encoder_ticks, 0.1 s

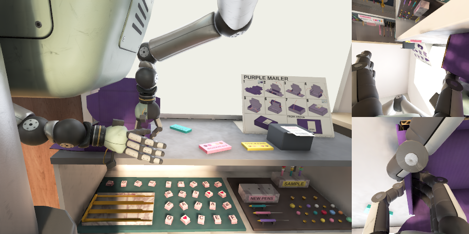R joints 86 23 -109 96 -68 -13 73, 530 -93 746, 14 -1 -99, 1 100 0, 4, tips 0 -12 142, 23 10 145, 0 9 145, -23 9 145. L joints 51 35 -114 111 24 -5 -46, 383 -125 790, 29 -93 -21, 95 30 0, 126, tips 0 88 138, 23 -87 141, 0 -86 141, -23 -87 141. Torso joints 672. Base. Camera -163 -166 1029, 96 -4 -28, -4 -100 4
3028,2305,808,3136,1278,1896,2874,4,0,-12,142,23,10,145,0,9,145,-23,9,145,2632,2450,753,3314,2326,1992,1530,126,0,88,138,23,-87,141,0,-86,141,-23,-87,141,672,0,0,2048

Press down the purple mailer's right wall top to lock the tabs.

3029,2304,807,3135,1277,1896,2875,0,0,5,134,23,1,142,0,-3,140,-23,0,141,2625,2446,752,3299,2328,2001,1530,126,0,87,138,23,-87,141,0,-86,141,-23,-88,140,672,0,0,2048
